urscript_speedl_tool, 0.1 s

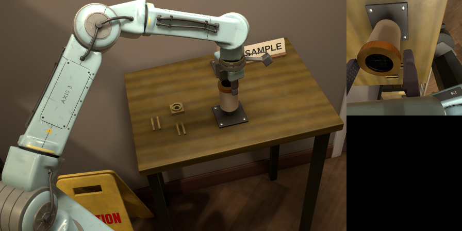R 63 788 843, 0 100 -1, 34 -1 -94, 70. Camera 922, -10 71 69, 99 13 0

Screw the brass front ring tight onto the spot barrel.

speedl(in_tool([0.050, -0.005, 0.000, -0.01, 0.01, -1.46]), a=5)
rq_move(7)
